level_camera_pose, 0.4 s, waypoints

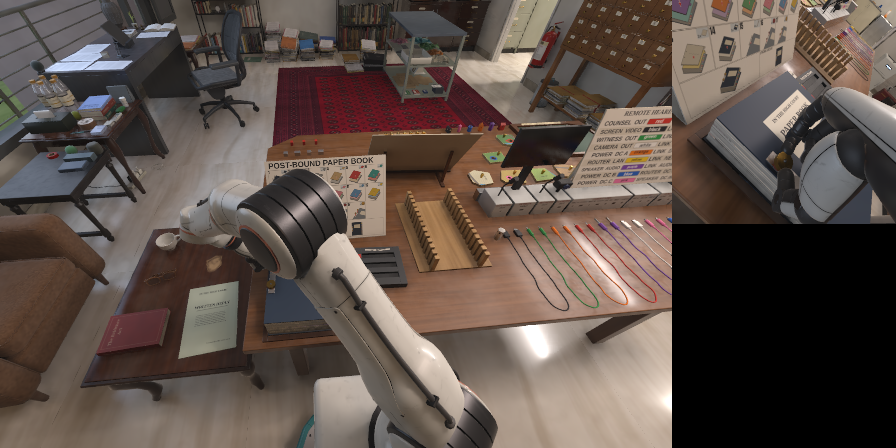R -191 724 496, -1 100 0, 95 0 32, 6, tips 17 45 154, 27 84 156, 9 62 92, -14 58 82, -30 58 75. Base. Camera 802, 0 73 68, 100 0 0
R452681374499600500595500532006t500500500i500500500m500500500r500500500l500500500 B500500500

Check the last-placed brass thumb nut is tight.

R452681374500600500600500499000t510517493i502485492m500502497r500500499l500501498
